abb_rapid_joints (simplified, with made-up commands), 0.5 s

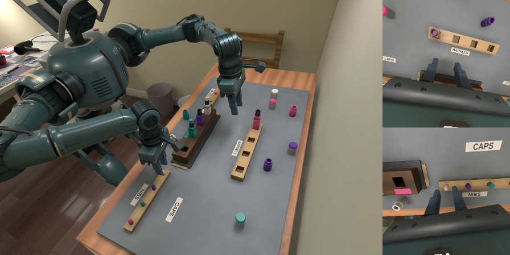R joints 110 47 -110 110 -79 81 49, 431 -199 65, -1 0 -100, 17 -99 0, 28. L joints 102 12 -90 62 91 -92 -130, 588 58 145, 16 1 -99, 0 -100 -1, 38. Torso joints 292. Base. Camera 752 -512 604, -39 63 -67, 89 43 -11
T_ROB_R: MoveAbsJ [110.0,47.1,-110.0,109.6,-78.6,81.3,49.3], v10, fine, tool0;
T_ROB_R: g_MoveTo 28.0;
T_ROB_L: MoveAbsJ [101.6,12.2,-89.9,62.4,91.3,-91.8,-129.6], v10, fine, tool0;
T_ROB_L: g_MoveTo 38.2;
Set_torso [291.9];
Set_base [0.0,0.0,0.0];

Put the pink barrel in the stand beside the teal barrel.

T_ROB_R: MoveAbsJ [109.9,47.0,-110.1,109.5,-78.6,81.2,49.4], v10, fine, tool0;
T_ROB_L: MoveAbsJ [99.9,10.9,-91.9,48.6,87.6,-85.5,-139.4], v200, fine, tool0;
Set_base [-0.1,0.1,0.0];
